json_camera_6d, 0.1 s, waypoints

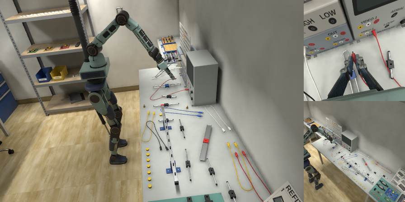R 179 -206 1891, 59 68 45, 0 55 -83, 11. Base. Camera 994, -10 -83 -55
{"arm": {"position": [0.179, -0.206, 1.891], "rotation": [0.810, -0.486, -0.327, -0.003, 0.554, -0.832], "gripper": 0.011}, "base": [0.000, 0.000, 0.000]}

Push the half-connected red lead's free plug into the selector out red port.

{"arm": {"position": [0.217, -0.244, 1.884], "rotation": [0.814, -0.509, -0.279, 0.058, 0.550, -0.833], "gripper": 0.000}, "base": [-0.001, 0.001, 0.000]}
